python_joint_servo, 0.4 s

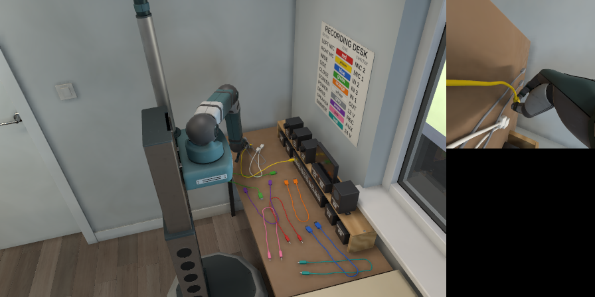R joints -63 91 80 -52 -65, 363 539 32, 75 26 -61, -33 94 0, 0, tips 16 37 124, 16 59 125, 7 44 65. Torso joints 804. Base. Camera -16 -997 1219, 11 79 -60, 97 -21 -9
arm.servo_j([-1.097, 1.593, 1.401, -0.911, -1.132])
arm.gripper.move(0.000)
arm.move_thumb(0.016, 0.037, 0.124)
arm.move_index(0.016, 0.059, 0.125)
arm.move_middle(0.007, 0.044, 0.065)
torso.move(0.804)
base.move(0.000, 0.000, 0.000)

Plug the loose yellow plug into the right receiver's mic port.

arm.servo_j([-1.025, 1.452, 1.599, -1.039, -1.003])
arm.gripper.move(0.001)
arm.move_thumb(0.017, 0.048, 0.120)
arm.move_index(0.018, 0.046, 0.121)
arm.move_middle(0.007, 0.045, 0.063)
